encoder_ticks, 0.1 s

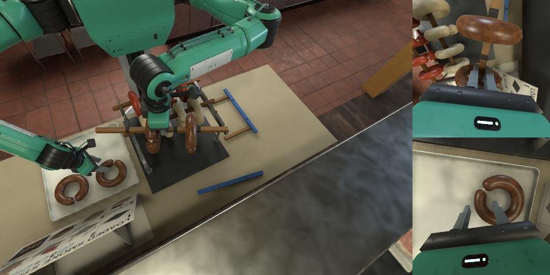R joints 87 68 -123 111 -83 46 105, 449 -323 46, -5 36 -93, 95 31 7, 50. L joints 98 10 -87 86 97 -95 143, 571 -59 341, 0 1 -100, 91 -40 0, 13. Torso joints 683. Base. Camera 885 -121 864, -39 27 -88, 45 89 7
3042,2823,649,3315,1107,2569,3239,50,3158,2157,1063,3029,3150,963,3679,13,683,0,0,2048

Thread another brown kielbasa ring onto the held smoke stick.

3019,2808,647,3306,1094,2542,3245,50,3160,2156,1064,3029,3151,961,3680,0,683,0,0,2048
